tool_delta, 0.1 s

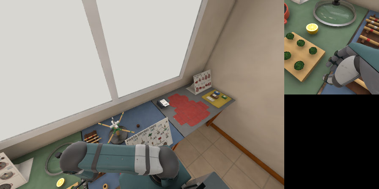R -422 955 68, -17 83 -54, -61 34 72, 18, tips 15 30 124, 24 64 125, 6 63 125. Base. Camera 1001, 0 67 74, 100 0 0

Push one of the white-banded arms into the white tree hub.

R485499501499501501501t500500500i500500500m500500500 B500500500
